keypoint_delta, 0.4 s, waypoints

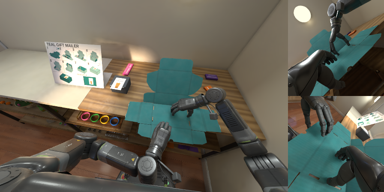R 222 550 302, -1 100 1, -98 -1 18, 74, tips 15 1 124, 21 91 126, 4 90 125, -12 91 121, -27 91 108. L 112 551 184, 24 85 47, -40 53 -75, 72, tips 15 -3 125, 21 -90 126, 4 -91 126, -13 -92 122, -28 -93 108. Base. Head 6 48. Camera 1367, 0 77 63, 100 1 0

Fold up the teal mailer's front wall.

R502512499494499499503499497t499504501i500500499m500502501r500500500l500502500 L507454529495499494479517490t500499499i500500500m500499500r500500500l500500500 B500500500
